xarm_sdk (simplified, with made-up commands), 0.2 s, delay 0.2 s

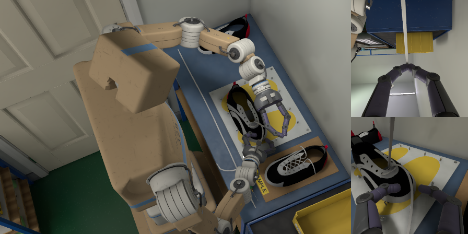R 423 -39 32, 61 65 -46, 68 -73 -12, 34, tips 0 -26 130, 0 25 131. L 424 -153 329, 2 -95 -30, 100 3 0, 0, tips 0 3 146, 0 -9 148. Base. Camera 51 -580 1660, 5 43 -90, 92 -37 -12
right.set_servo_cartesian([422.8, -38.8, 32.3, -165.4, -61.8, 30.0])
right.set_gripper_position(230)
right.move_thumb(0.0, -25.7, 129.6)
right.move_index(0.0, 25.0, 130.9)
left.set_servo_cartesian([424.1, -153.3, 328.6, -180.0, 72.6, 91.5])
left.set_gripper_position(0)
left.move_thumb(0.0, 2.5, 146.3)
left.move_index(0.0, -8.6, 147.9)
base.move(0.0, 0.0, 0.0)

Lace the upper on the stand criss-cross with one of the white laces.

right.set_servo_cartesian([421.9, -38.4, 30.6, -165.5, -61.8, 30.2])
right.set_gripper_position(235)
right.move_thumb(0.0, -26.3, 130.0)
right.move_index(0.0, 25.1, 130.8)
left.set_servo_cartesian([423.4, -155.9, 331.7, -180.0, 72.6, 91.5])
left.move_thumb(0.0, -8.8, 140.6)
left.move_index(0.0, 10.0, 139.0)
base.move(0.1, 0.0, 0.0)
